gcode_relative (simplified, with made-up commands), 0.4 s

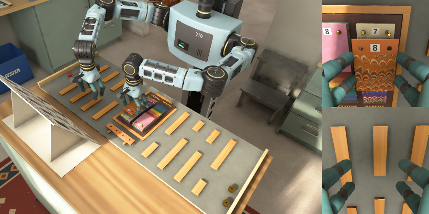R 554 -218 91, 0 0 -100, 0 -100 0, 62, tips 18 -39 131, 19 39 131, -19 39 131, -19 -39 131. L 479 -34 72, -1 0 -100, 0 -100 0, 53, tips 19 34 131, 19 -35 131, -19 -35 131, -19 34 131. Base. Camera 1044 506 862, -57 -40 -71, -63 78 6

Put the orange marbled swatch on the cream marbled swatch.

T1 G91 G1 X0.0 Y0.0 Z0.0 A0.0 B0.0 C0.0 S61.9
T2 G91 G1 X-0.1 Y0.5 Z0.2 A0.0 B0.0 C0.0 S38.1
